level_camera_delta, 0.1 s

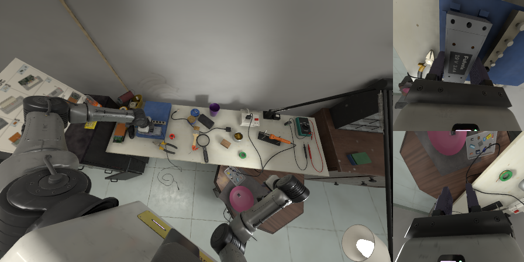R 353 699 -14, 0 100 0, -61 0 79, 30. L -312 801 335, 0 100 0, 10 0 99, 52. Base. Head 32 68. Camera 867, 0 93 38, 100 0 0

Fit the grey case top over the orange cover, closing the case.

R500499500 L500502500500500500490 B500500500 E499500
